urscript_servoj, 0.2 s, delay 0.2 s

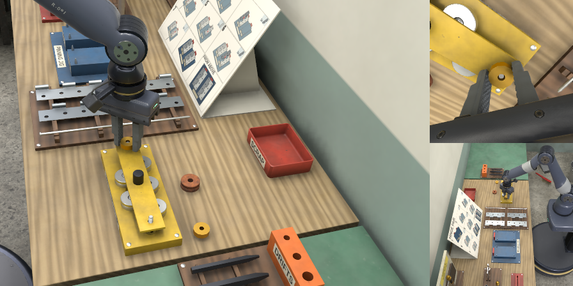R joints 13 41 87 0 52 116, 510 -102 59, 0 0 -100, -78 62 0, 29. Torso joints 464. Base. Camera 367 -879 719, 30 71 -64, 95 -31 10
servoj([0.2232, 0.7132, 1.5238, 0.0018, 0.9044, 2.0206])
rq_move(188)
set_torso([0.464])
set_base([0.000, 0.000, 0.0000])

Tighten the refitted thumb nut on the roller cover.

servoj([0.2210, 0.7118, 1.5246, 0.0010, 0.9043, 2.5987])
rq_move(254)
